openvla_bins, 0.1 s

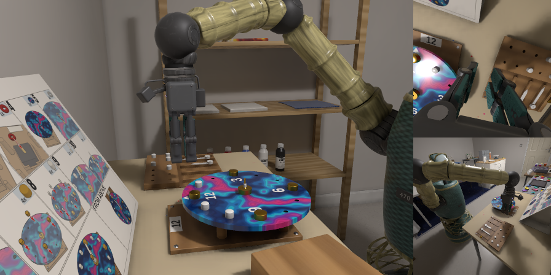R -50 29 644, 2 97 25, -15 -25 96, 28. Camera 284, -2 -97 -25

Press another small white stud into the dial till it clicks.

121 127 146 128 128 128 64
